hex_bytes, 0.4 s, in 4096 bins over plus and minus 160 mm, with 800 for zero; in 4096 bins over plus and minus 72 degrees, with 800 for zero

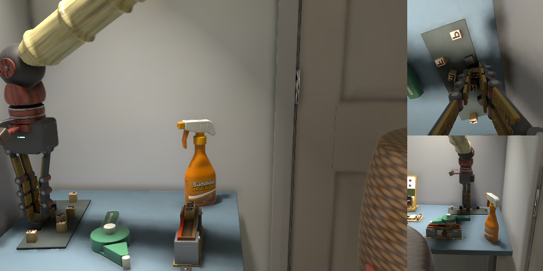R -327 342 807, 1 100 0, -98 1 21, 15. Base. Camera 381, 0 24 97, 100 1 0

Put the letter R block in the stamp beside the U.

8037805C77FF8067B9FF3800800800
